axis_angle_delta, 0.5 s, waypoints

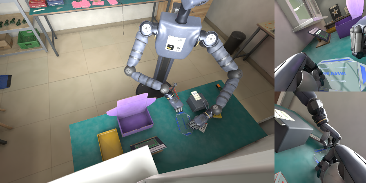R 467 146 791, 17 38 -91, 58 71 40, 0, tips 21 44 80, 17 48 124, 6 44 74, -10 41 66, -22 39 60. L 575 213 792, 16 -42 -89, -72 57 -39, 0, tips 22 -44 80, 18 -46 123, 6 -44 74, -10 -40 66, -22 -39 60. Base. Camera 1010 -158 1784, -54 -5 -84, -18 98 6

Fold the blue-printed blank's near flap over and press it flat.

right position: 1.3 0.3 0.0; rotation: 0.04 0.64 -0.77 0.2; thumb: 0.0 0.0 0.0; index: -0.1 0.1 0.0; middle: 0.0 0.0 0.0; ring: 0.0 0.0 0.0; little: 0.0 0.0 -0.1
left position: 0.0 0.0 -1.3; rotation: 0.57 0.78 -0.24 0.8; thumb: 0.0 0.0 0.0; index: -0.1 -0.5 0.2; middle: 0.0 0.0 0.0; ring: 0.0 0.0 0.0; little: 0.0 0.0 -0.1
base: 0.0 0.0 0.0
